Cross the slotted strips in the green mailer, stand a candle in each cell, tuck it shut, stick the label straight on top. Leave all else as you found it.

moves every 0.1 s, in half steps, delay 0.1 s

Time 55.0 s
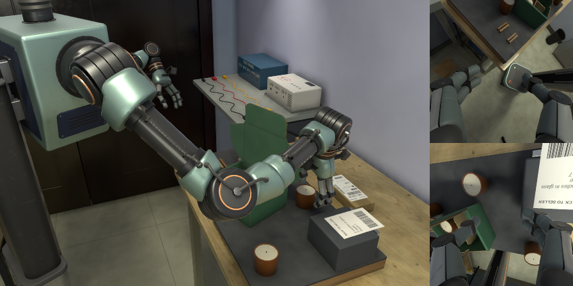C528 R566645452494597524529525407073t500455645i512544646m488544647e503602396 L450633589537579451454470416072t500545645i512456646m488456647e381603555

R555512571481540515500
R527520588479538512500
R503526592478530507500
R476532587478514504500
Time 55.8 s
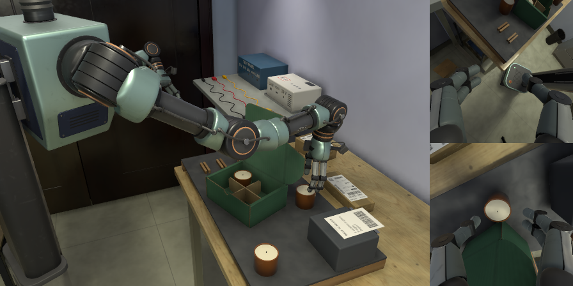C528 R567655480487599501502502400073t500455645i512544646m488544647e506595437 L450634589537579451454470416072t500545645i512456646m488456647e381603555

R491504502
R498498497
hold
Rt500503500i500497500m500497500
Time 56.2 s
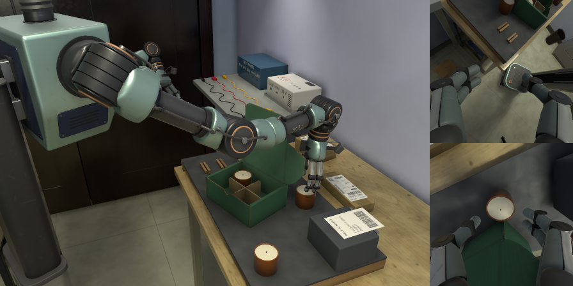C528 R566656481488599500503500400073t500455645i512544646m488544647e505595439 L450633589537579451454470416072t500545645i512456646m488456647e381603555

R497504500t500504500
R499514498i500497500m500497500
R499526498502500499500
R498532497t500506500i500495500m500495500
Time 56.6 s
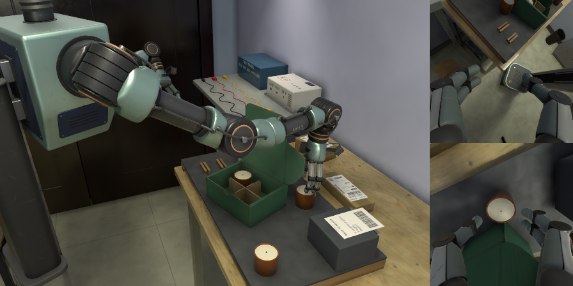C528 R566659481488599500503500400067t500458645i512542646m488542647e505595440 L450633589537579451454470416072t500545645i512456646m488456647e381603555

R498532497t500502500i500499500m500499500
R499526498t500505500i500496500m500496500
R499518498t500499500i500499500m500499500
R496510498
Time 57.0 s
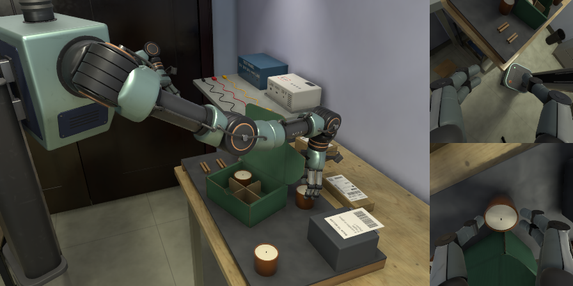C528 R566665481488599500503501400060t500462645i512539646m488539647e505593441 L450633589537579451454470416072t500545645i512456646m488456647e381603555

R496504498
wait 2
Rt500504500i500496500m500496500
Rt500505500i500495500m500495500
Ri500495500m500495500
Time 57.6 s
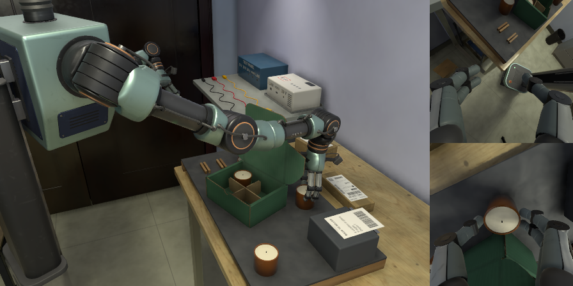C528 R566666481488599500503501400059t500462645i512538647m488538647e505593441 L450633589537579451454470416072t500545645i512456646m488456647e381603555

Rt500501500i500499500m500499500
Rt500505499i500497499m500496499
Rt500509499i500494499m500493499
Rt500511498i500492499m500492499
Rt500511498i500492499m500492499
Rm500491499
Ri500492499
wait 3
R495496496
R495494496
hold
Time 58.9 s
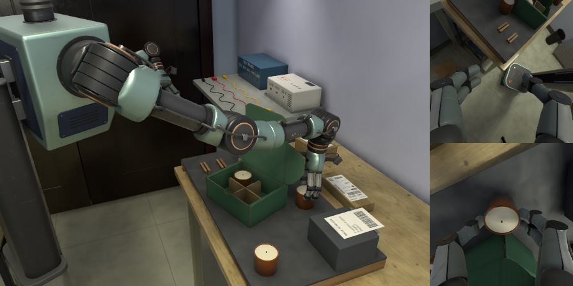C528 R566666481488599500503501400056t500464645i512536646m488536647e505594441 L450633589537579451454470416072t500545645i512456646m488456647e381603555

hold
hold
R498490497
R499482496
R509468488502506499500
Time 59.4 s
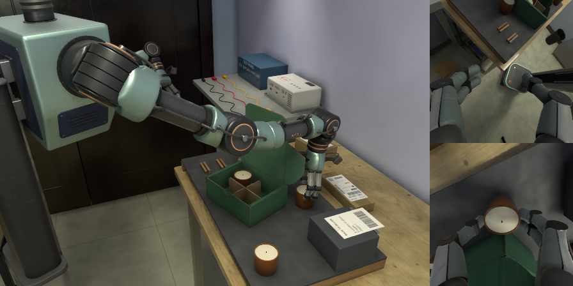C528 R566665481488599500503501400056t500464645i512536646m488536647e505594440 L450633589537579451454470416072t500545645i512456646m488456647e381603555

R518452478503512498500
R529436462503518498500
R531430448505518496500
R521430433505516496500
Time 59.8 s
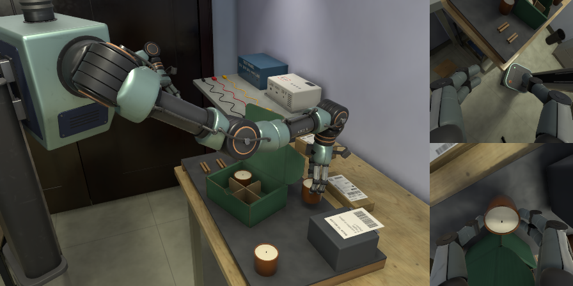C528 R571656476490599503494502400056t500463645i512536646m488536647e506595436 L450633589537579451454470417072t500545645i512456646m488456647e381603555

R501438426505510496500
R480446419
R463456420503502498500
R450466419
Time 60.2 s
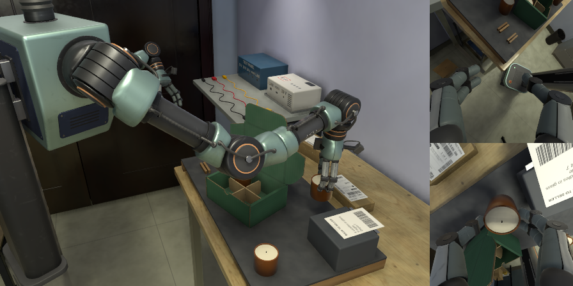C528 R571644461493600506488505401056t500464645i512536646m488536647e507599421 L450633589537579451454470417072t500545645i512456646m488456647e381603555

R441472424501502502500
R431480430500504503500
R422490442498502504500
R416504464496494505500
